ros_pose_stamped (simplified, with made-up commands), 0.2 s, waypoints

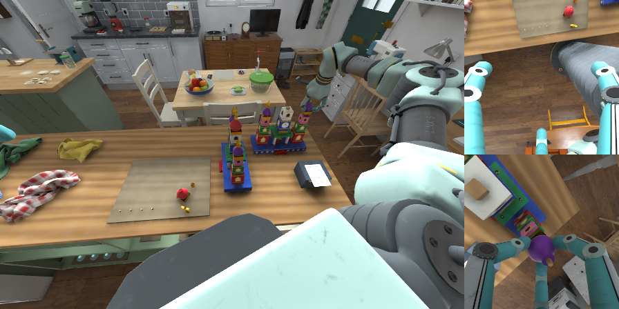R 524 -652 255, 21 -19 -96, -3 -98 19, 34, tips 0 -25 146, 22 13 146, -20 11 146. L 371 258 532, 0 0 -100, 0 -100 0, 142, tips 0 82 147, 71 -41 147, -71 -41 147. Base. Head -26 49. Camera 95 -36 671, 58 -28 -76, -44 -90 0
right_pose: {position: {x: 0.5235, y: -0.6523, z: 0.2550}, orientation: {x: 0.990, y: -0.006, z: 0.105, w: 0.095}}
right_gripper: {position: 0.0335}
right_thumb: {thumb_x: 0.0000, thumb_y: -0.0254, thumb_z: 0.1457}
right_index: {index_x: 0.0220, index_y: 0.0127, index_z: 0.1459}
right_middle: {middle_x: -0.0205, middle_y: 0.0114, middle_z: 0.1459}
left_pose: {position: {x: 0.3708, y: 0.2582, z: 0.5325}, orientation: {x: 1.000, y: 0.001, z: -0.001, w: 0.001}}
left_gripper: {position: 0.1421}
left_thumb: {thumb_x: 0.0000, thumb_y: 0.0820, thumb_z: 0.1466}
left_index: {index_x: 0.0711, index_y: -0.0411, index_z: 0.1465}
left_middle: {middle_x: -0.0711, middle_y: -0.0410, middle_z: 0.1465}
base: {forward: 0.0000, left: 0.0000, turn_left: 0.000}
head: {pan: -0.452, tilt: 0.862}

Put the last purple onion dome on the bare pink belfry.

right_pose: {position: {x: 0.5232, y: -0.6515, z: 0.2499}, orientation: {x: 0.990, y: -0.003, z: 0.103, w: 0.095}}
right_gripper: {position: 0.0188}
right_thumb: {thumb_x: 0.0000, thumb_y: -0.0105, thumb_z: 0.1394}
right_index: {index_x: 0.0030, index_y: 0.0011, index_z: 0.1356}
right_middle: {middle_x: -0.0019, middle_y: 0.0006, middle_z: 0.1364}
left_pose: {position: {x: 0.3710, y: 0.2583, z: 0.5324}, orientation: {x: 1.000, y: 0.001, z: -0.001, w: 0.000}}
base: {forward: 0.0000, left: -0.0001, turn_left: 0.000}
head: {pan: -0.450, tilt: 0.862}
